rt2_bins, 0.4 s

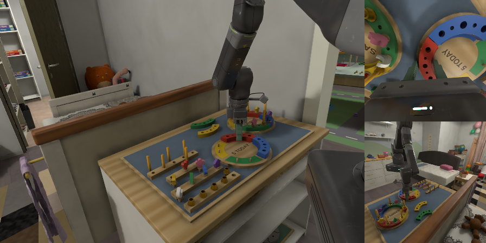R 521 295 36, 0 0 -100, -98 -19 0, 41. Base. Camera -276 232 439, 87 32 -39, 31 -95 -9

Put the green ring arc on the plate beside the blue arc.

0 128 128 137 128 128 128 152 128 128 128
